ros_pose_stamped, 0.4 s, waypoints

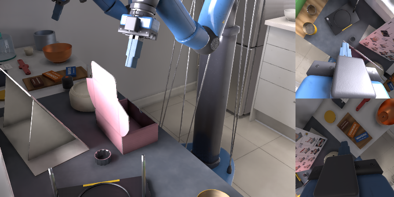R 514 -392 1138, 35 -29 -89, -64 -77 0, 0. L 545 268 1138, 41 19 -89, 41 -91 0, 0. Base. Camera 923 871 1421, -51 -71 -48, -81 59 -1
right_pose: {position: {x: 0.5143, y: -0.3921, z: 1.1381}, orientation: {x: 0.914, y: -0.333, z: 0.219, w: 0.078}}
right_gripper: {position: 0.0000}
left_pose: {position: {x: 0.5446, y: 0.2684, z: 1.1380}, orientation: {x: -0.950, y: -0.205, z: -0.229, w: 0.049}}
left_gripper: {position: 0.0000}
base: {forward: 0.0000, left: 0.0000, turn_left: 0.000}

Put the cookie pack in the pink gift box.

right_pose: {position: {x: 0.5137, y: -0.3921, z: 1.1383}, orientation: {x: 0.914, y: -0.333, z: 0.220, w: 0.078}}
left_pose: {position: {x: 0.5444, y: 0.2690, z: 1.1381}, orientation: {x: -0.950, y: -0.206, z: -0.230, w: 0.048}}
left_gripper: {position: 0.0002}
base: {forward: 0.0499, left: -0.0437, turn_left: -0.043}
